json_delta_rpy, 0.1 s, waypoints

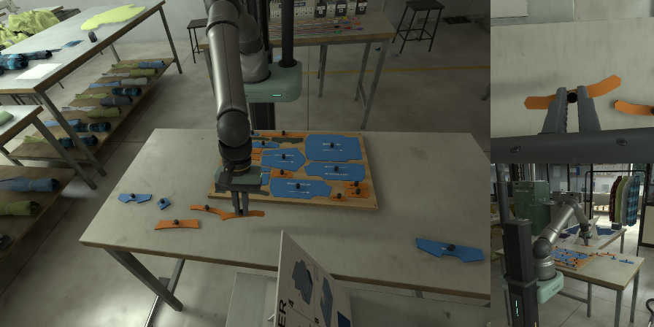R 753 77 73, 32 1 -95, 3 -100 0, 11. Base. Camera 1104 217 616, -68 -21 -71, -17 98 -12

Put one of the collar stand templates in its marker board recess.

{"arm": {"position": {"x": -74.7, "y": -0.4, "z": -4.0}, "rotation": {"roll": 0.2, "pitch": 0.4, "yaw": -8.4}, "grip": 0.00}, "base": {"forward": 0.0, "left": 0.4, "turn_left": 0.0}}
